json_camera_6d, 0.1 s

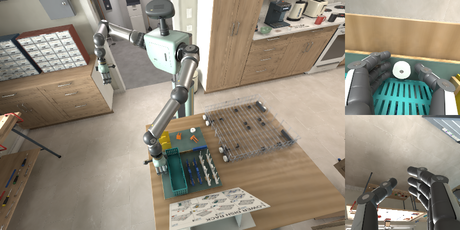R -549 -274 1264, -8 81 58, 65 48 -58, 20, tips 0 -20 145, 23 18 147, 0 18 147, -23 19 147. L -70 345 1019, 11 69 71, -19 -69 70, 48, tips 0 33 145, 23 -32 147, 0 -32 146, -23 -32 147. Base. Camera 1014, -10 -66 -75
{"right": {"position": [-0.549, -0.274, 1.264], "rotation": [0.752, -0.334, 0.568, 0.654, 0.484, -0.581], "gripper": 0.020, "thumb": [0.000, -0.020, 0.145], "index": [0.023, 0.018, 0.147], "middle": [0.000, 0.018, 0.147], "ring": [-0.023, 0.019, 0.147]}, "left": {"position": [-0.070, 0.345, 1.019], "rotation": [-0.975, 0.216, -0.053, -0.191, -0.689, 0.699], "gripper": 0.048, "thumb": [0.000, 0.033, 0.145], "index": [0.023, -0.032, 0.147], "middle": [0.000, -0.032, 0.146], "ring": [-0.023, -0.032, 0.147]}, "base": [0.000, 0.000, 0.000]}

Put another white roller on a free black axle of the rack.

{"right": {"position": [-0.550, -0.274, 1.264], "rotation": [0.752, -0.335, 0.568, 0.655, 0.484, -0.581], "gripper": 0.020, "thumb": [0.000, -0.020, 0.144], "index": [0.023, 0.019, 0.147], "middle": [0.000, 0.018, 0.147], "ring": [-0.023, 0.019, 0.147]}, "left": {"position": [-0.070, 0.346, 1.020], "rotation": [-0.975, 0.216, -0.053, -0.191, -0.687, 0.701], "gripper": 0.039, "thumb": [0.000, 0.027, 0.145], "index": [0.023, -0.027, 0.147], "middle": [0.000, -0.027, 0.146], "ring": [-0.023, -0.027, 0.147]}, "base": [0.000, 0.000, 0.000]}
